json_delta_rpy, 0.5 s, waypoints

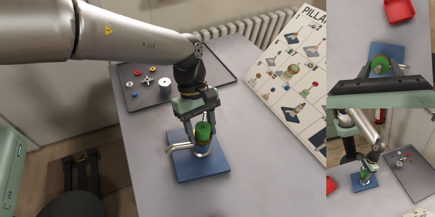R 674 -57 95, 5 -44 -90, -99 -12 1, 54. Base. Camera 527 -292 530, 13 63 -76, 95 -31 -9

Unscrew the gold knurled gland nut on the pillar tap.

{"arm": {"position": {"x": 0.3, "y": 0.3, "z": 0.1}, "rotation": {"roll": 0.1, "pitch": -0.3, "yaw": 52.9}, "grip": 0.40}, "base": {"forward": 0.0, "left": 0.1, "turn_left": 0.0}}
